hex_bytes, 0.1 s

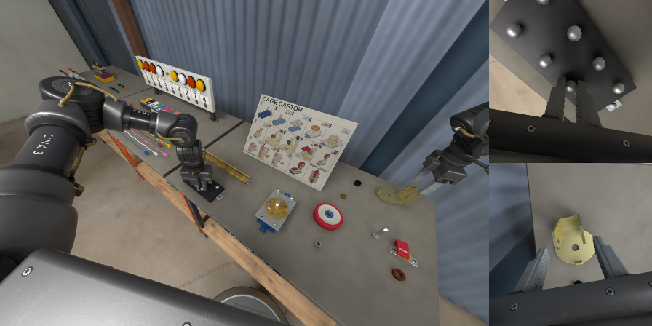R 656 488 364, 0 100 0, -38 0 -93, 60. L -180 568 405, 0 100 0, 100 0 -5, 15. Base. Camera 597, 0 72 70, 100 0 0

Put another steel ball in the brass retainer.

80080080080080080074280180E7A5800800800E54800800800
